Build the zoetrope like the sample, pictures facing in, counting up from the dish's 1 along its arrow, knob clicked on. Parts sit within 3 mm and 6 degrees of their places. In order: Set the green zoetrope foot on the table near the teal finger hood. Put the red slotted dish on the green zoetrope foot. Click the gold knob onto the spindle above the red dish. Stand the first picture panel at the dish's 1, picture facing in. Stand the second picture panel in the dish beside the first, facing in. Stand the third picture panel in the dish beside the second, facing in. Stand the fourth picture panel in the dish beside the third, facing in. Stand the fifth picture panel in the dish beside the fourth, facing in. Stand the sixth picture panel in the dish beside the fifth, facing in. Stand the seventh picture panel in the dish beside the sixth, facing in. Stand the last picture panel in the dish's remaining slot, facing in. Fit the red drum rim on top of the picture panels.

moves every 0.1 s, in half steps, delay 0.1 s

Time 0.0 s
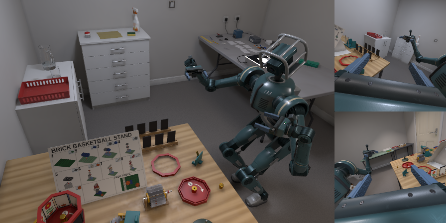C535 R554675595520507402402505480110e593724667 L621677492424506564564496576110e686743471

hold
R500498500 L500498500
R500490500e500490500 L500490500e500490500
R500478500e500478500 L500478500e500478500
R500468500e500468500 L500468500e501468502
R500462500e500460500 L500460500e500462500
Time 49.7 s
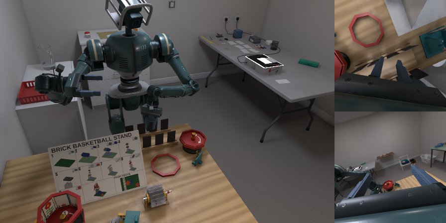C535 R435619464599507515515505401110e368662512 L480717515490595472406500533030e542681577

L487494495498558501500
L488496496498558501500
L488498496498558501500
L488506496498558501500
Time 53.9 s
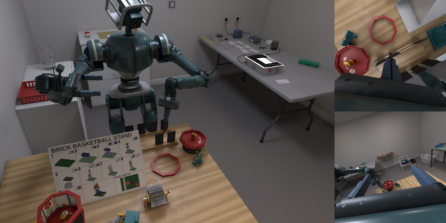C535 R435619464599507516515505401110e368662512 L505707521490594469405500530002e560671591

L572500523501434502500
L571500524500436500500
L571502524500436500500
L571500524500436500500
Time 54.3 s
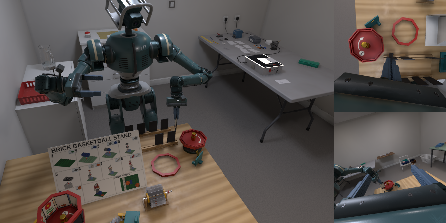C535 R435619464599507515515505401110e368662512 L520707526505595468402500483002e564671600

L572500525500436500500
L573500527500434500500
L570502527502434499500
L570500527502436499500
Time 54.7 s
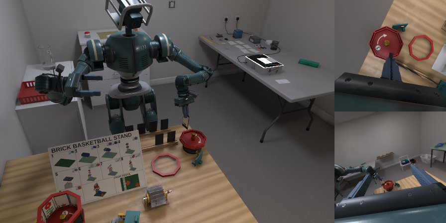C535 R435619464599507515515505401110e368662512 L537707532521594475425500434002e567670608

L567502526500438500500
L564514526500440500500
L554526521500446500500
L533542509500468500500
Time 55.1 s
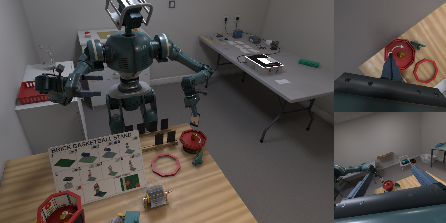C535 R435619464599507515515505401110e368662512 L549709537529595485456500410002e567669611

L510548498500488500500
L498534497
hold
hold
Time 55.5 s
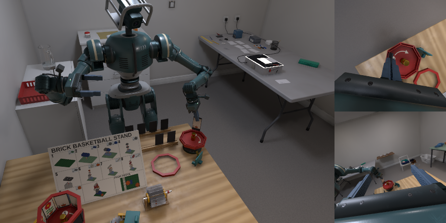C535 R435619464599507515515505401110e368662512 L552716537531594488465500406002e566672612

hold
L500500500
L502504503502500499500
L503506505502500496500
L503508505
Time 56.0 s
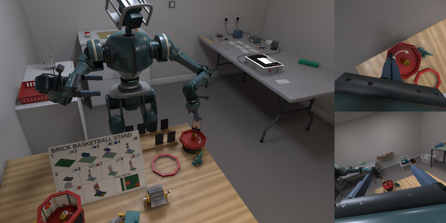C535 R435619464599507515515505401110e368662512 L552717538532594489465501406002e566672612

L501510502
L501512502
L500512500
L500510500
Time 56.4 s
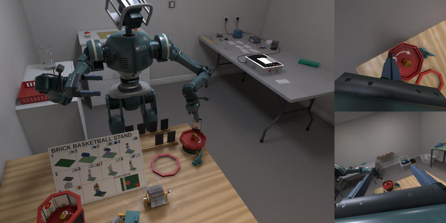C535 R435619464599507515515505401110e368662512 L552719538532594489465501406002e566673613

L500510500
L500512500
L500512500
L500508500
